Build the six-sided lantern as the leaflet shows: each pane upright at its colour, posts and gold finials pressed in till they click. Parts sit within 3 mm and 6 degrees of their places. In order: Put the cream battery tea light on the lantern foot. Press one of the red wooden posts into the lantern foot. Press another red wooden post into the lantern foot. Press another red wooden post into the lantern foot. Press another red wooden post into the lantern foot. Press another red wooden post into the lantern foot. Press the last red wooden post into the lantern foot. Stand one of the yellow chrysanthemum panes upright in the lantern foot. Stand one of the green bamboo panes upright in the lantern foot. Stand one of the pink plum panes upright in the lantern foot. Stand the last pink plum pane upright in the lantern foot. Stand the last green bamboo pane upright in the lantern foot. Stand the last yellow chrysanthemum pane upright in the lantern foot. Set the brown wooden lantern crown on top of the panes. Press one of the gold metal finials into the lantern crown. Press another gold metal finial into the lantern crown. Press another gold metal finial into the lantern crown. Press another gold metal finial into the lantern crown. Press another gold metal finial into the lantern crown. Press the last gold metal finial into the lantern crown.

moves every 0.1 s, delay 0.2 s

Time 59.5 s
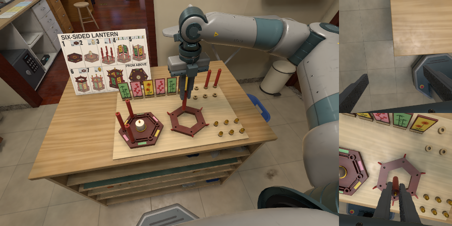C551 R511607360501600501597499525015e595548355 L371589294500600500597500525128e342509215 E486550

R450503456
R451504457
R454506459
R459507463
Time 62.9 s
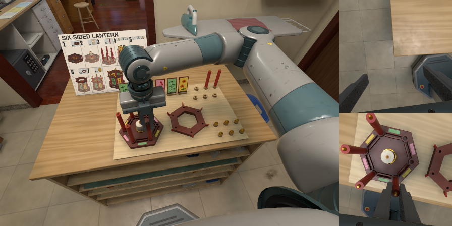C551 R480617333500600500597500525015e560553362 L371590294500600500597500525128e343509215 E486550

hold
R501497499500500500520
hold
hold
hold
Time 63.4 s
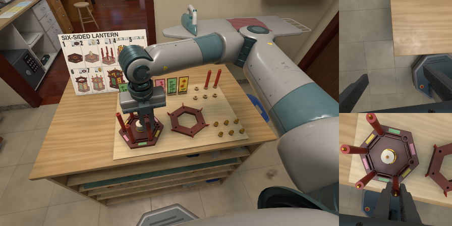C551 R480616333500600500597500525035e560553362 L371590294500600500597500525128e343509215 E486550

R502497499
R502483500
R503467501
R508455509
R516452517
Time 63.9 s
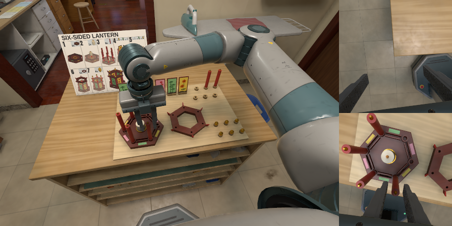C551 R480613333500600500597500525035e560550362 L371590294500600500597500525128e343509215 E486550

R527459530
R536468539
R542478547
R544486550
